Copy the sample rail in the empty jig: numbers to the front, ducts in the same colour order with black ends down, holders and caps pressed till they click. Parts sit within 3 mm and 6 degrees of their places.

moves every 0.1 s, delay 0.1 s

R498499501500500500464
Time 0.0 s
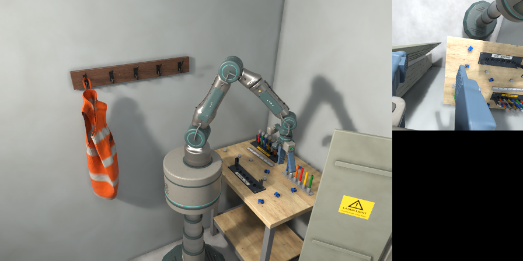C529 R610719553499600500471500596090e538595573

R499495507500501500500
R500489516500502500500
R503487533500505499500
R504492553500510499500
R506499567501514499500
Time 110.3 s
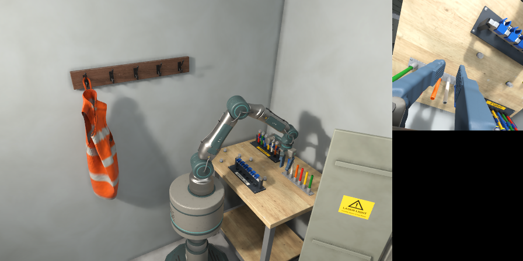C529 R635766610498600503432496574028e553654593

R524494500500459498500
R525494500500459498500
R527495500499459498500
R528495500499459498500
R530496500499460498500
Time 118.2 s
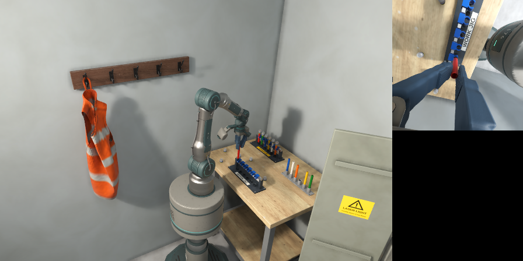C529 R569758649499600500411499455013e513642593

R499527499
R499527499
R499524499
R499518499
R499514499
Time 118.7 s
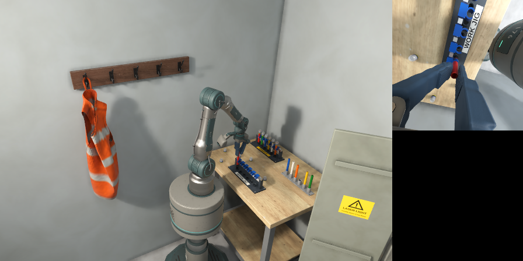C529 R568772649499600500411499455013e519643599

R499509499
R500506499
R500502499
hold
hold
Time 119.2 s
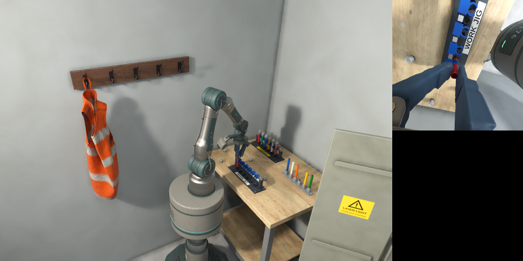C529 R569775649499600500411499455013e522644602

R499500499500500500510
hold
hold
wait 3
R498498498
R497497497
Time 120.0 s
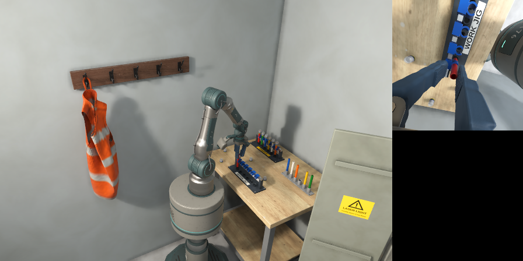C529 R568776649499600500411499455023e522644602

R497488498
R496479501500499500515
R486475510500497500500
R473479521500494500500
R461494532500489500500
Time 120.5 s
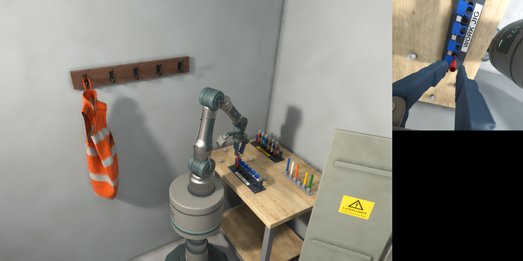C529 R566769650499600500412499453024e518643598

R456510537500486500500
R456527537501484500500
R460536533501484500500
R469544524501486500500
R479547516501489500500
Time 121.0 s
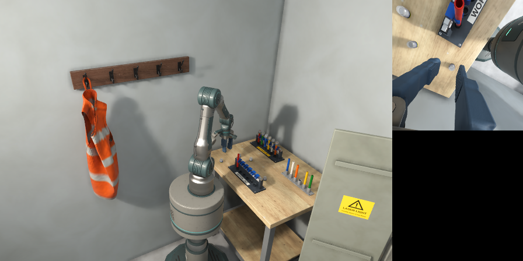C529 R546776667500600499425500434038e516645607

R489541507501493501500
R496530502
R499516499
R499506498
hold
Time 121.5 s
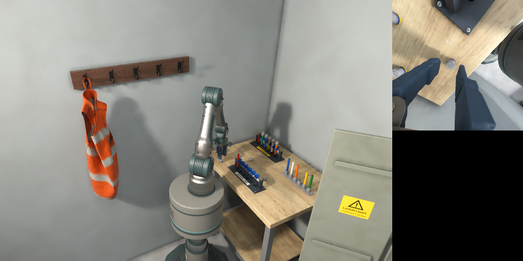C529 R541794672500600499432499426038e521650623

hold
hold
R501505501
R502512501
R502517501
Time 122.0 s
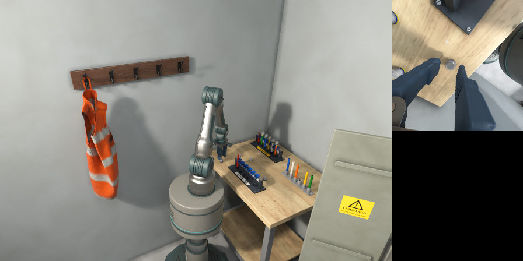C529 R541795672500600500432500427038e521650624

R501518499
R499515499
R499510499501500499500
R499504499
hold
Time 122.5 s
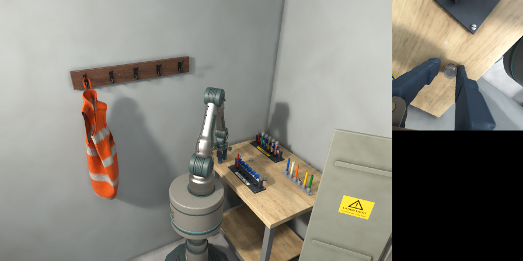C529 R541803672500600500432500427038e524654631

hold
R500499499500500500462
hold
hold
hold
hold
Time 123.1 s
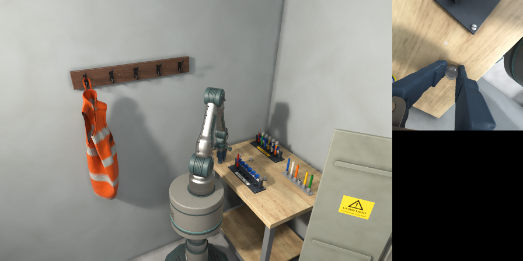C529 R541803672500600500432500427023e524654631

hold
R500489498
R502478496500501500500
R510464488500505500500
R518455480500509500500
